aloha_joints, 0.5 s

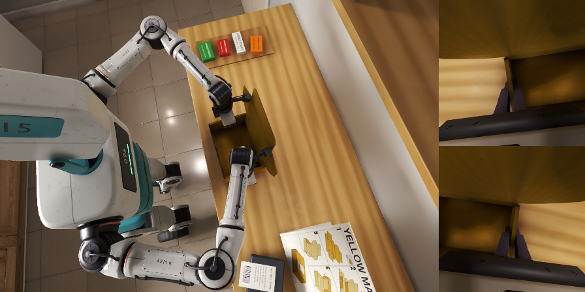R joints 98 25 -104 93 93 -77 67, 494 -92 889, 8 1 -100, 0 -100 -1, 13. L joints 100 32 -106 97 93 -77 65, 490 137 888, 8 1 -100, 1 -100 -1, 9. Torso joints 338. Base. Camera 410 -283 1852, 1 33 -94, 96 -26 -8
[1.738, 0.557, -1.845, 1.689, 1.619, -1.346, 1.127, 0.07, 1.713, 0.438, -1.809, 1.616, 1.627, -1.352, 1.166, 0.10, 0.338, 0.000, 0.000, 0.000]

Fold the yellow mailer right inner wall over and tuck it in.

[1.728, 0.547, -1.852, 1.682, 1.614, -1.341, 1.131, 0.00, 1.715, 0.426, -1.809, 1.599, 1.635, -1.365, 1.159, 0.00, 0.337, 0.000, 0.000, 0.000]
